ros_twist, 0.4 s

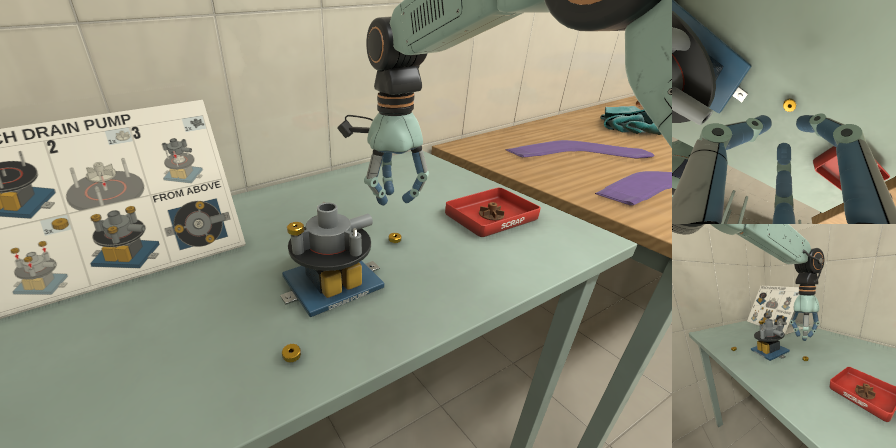R 565 158 112, -1 0 -100, 54 -84 -1, 34, tips 0 -25 146, 21 13 146, -22 13 147. Camera -51 311 422, 86 -6 -51, -10 -99 -5

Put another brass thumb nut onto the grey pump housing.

twist: {linear: {x: 0.009, y: -0.015, z: -0.129}, angular: {x: 0.00, y: 0.01, z: 0.58}}
gripper: {position: 0.034}
thumb: {thumb_x: 0.000, thumb_y: 0.000, thumb_z: 0.000}
index: {index_x: 0.000, index_y: 0.000, index_z: 0.000}
middle: {middle_x: 0.000, middle_y: 0.000, middle_z: 0.000}
